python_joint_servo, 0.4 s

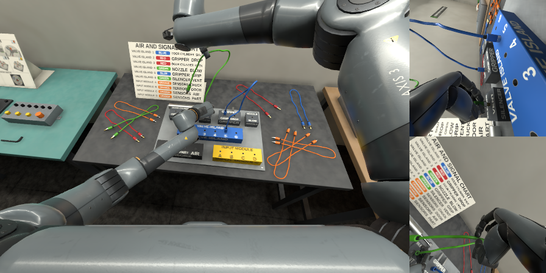R joints 104 26 -102 71 71 -71 67, 718 -12 365, 1 -35 -94, 100 -1 1, 0, tips 16 36 107, 24 53 108, 6 45 64, -14 43 56. L joints 28 15 -48 68 -6 -14 -8, 682 -3 87, 72 7 -69, -31 92 -23, 6, tips 17 -34 123, 24 -56 124, 6 -58 124, -13 -53 121. Torso joints 774. Base. Head 0 57. Camera 117 1 715, 54 0 -84, 0 -100 0
right.servo_j([1.819, 0.454, -1.781, 1.234, 1.239, -1.245, 1.167])
right.gripper.move(0.000)
right.move_thumb(0.016, 0.036, 0.107)
right.move_index(0.024, 0.053, 0.108)
right.move_middle(0.006, 0.045, 0.064)
right.move_ring(-0.014, 0.043, 0.056)
left.servo_j([0.490, 0.269, -0.841, 1.178, -0.102, -0.250, -0.138])
left.gripper.move(0.006)
left.move_thumb(0.017, -0.034, 0.123)
left.move_index(0.024, -0.056, 0.124)
left.move_middle(0.006, -0.058, 0.124)
left.move_ring(-0.013, -0.053, 0.121)
torso.move(0.774)
base.move(0.000, 0.000, 0.000)
head.move(-0.001, 0.999)

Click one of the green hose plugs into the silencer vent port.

right.servo_j([1.819, 0.453, -1.780, 1.232, 1.239, -1.245, 1.165])
right.move_thumb(0.018, 0.042, 0.104)
right.move_index(0.024, 0.047, 0.105)
right.move_middle(0.006, 0.045, 0.063)
right.move_ring(-0.013, 0.043, 0.056)
left.servo_j([0.546, 0.310, -0.909, 1.207, -0.007, -0.347, -0.119])
left.gripper.move(0.000)
left.move_thumb(0.024, -0.057, 0.114)
left.move_index(0.023, -0.041, 0.117)
left.move_middle(0.006, -0.048, 0.118)
left.move_ring(-0.014, -0.053, 0.121)
base.move(0.000, 0.000, -0.001)
